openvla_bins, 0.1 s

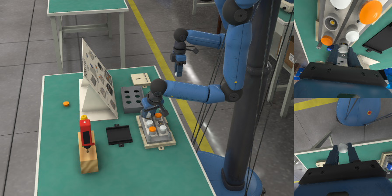R 171 -140 1959, -1 83 56, 22 55 -81, 31. L 5 75 1715, -20 54 82, -89 25 -38, 31. Base. Camera 1089, 1 -83 -56

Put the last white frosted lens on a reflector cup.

128 128 128 128 128 128 75 127 130 130 126 128 128 124 128 128 128
